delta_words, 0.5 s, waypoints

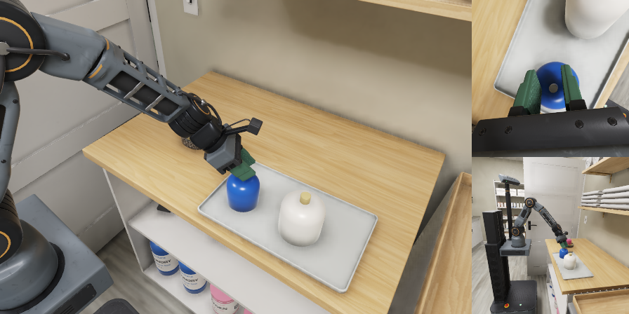R 23 532 551, 64 77 -2, -3 -1 -100, 30. Camera 648, 0 67 74, 100 0 0

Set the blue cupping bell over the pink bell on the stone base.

R down 8 tipaway 0 close 30
